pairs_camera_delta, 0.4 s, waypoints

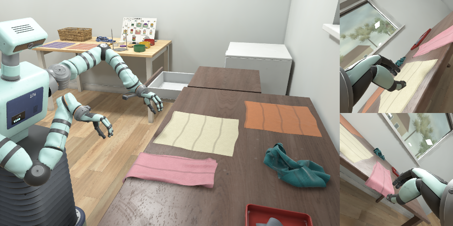R -248 86 1089, 45 88 17, 77 -29 -57, 27, tips 13 20 104, 17 59 105, 4 59 105. L -62 -12 1305, 43 90 0, -60 29 74, 26, tips 13 -20 104, 18 -59 105, 3 -59 106. Base. Camera 1437, 0 -90 -43

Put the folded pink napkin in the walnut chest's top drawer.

R: position x=+0 y=-1 z=+1 rotation rx=-0.1 ry=+0.0 rz=+0.0 grip=-1 thumb thumb_x=+0 thumb_y=+0 thumb_z=+0 index index_x=+1 index_y=-1 index_z=+0 middle middle_x=+0 middle_y=+0 middle_z=+0 | L: position x=-1 y=-1 z=+0 rotation rx=-0.4 ry=+0.4 rz=+0.0 thumb thumb_x=+0 thumb_y=-1 thumb_z=+0 index index_x=+0 index_y=+0 index_z=+0 middle middle_x=+0 middle_y=+0 middle_z=+0 | base forward=+2 left=-41 turn_left=+4.0
